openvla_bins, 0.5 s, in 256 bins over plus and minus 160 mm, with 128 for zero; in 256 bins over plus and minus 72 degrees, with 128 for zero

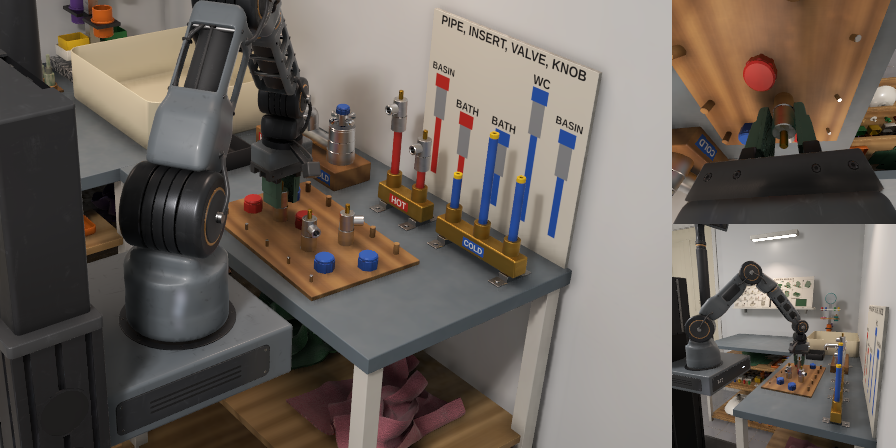R -97 -50 1850, -5 87 48, -74 29 -61, 26. Base. Camera 1667, 5 -87 -48

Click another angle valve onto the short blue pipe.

129 121 124 128 126 127 33 128 128 128
